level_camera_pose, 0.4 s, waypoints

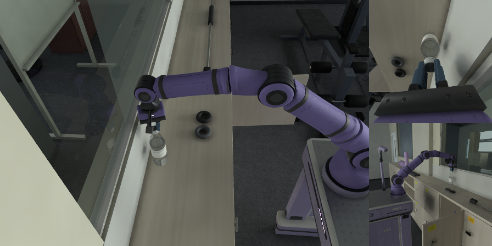R -165 810 749, -1 100 1, -97 -1 -22, 19. Camera 2023, -4 73 68, 100 6 0
R459702437499600501403499478019

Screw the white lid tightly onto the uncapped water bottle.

R459707437500600501403499525019
